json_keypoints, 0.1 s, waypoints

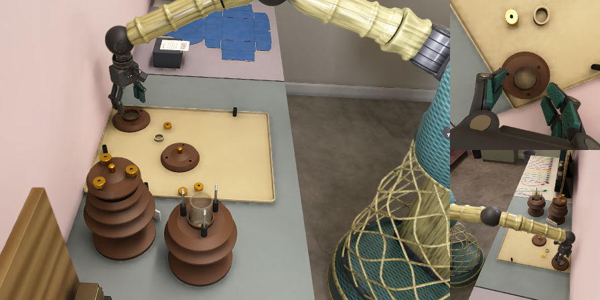R 871 -720 885, -1 0 -100, 96 29 -1, 77. Base. Camera 1189 420 1765, -39 -62 -69, -87 49 5
{"arm": {"points": [871.7, -720.6, 1004.5, 824.2, -734.5, 884.9, 917.3, -706.0, 884.2]}, "base": [0.0, 0.0, 0.000]}

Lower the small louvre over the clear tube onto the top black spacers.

{"arm": {"points": [871.8, -719.5, 995.5, 824.9, -734.4, 875.7, 917.9, -705.8, 875.3]}}
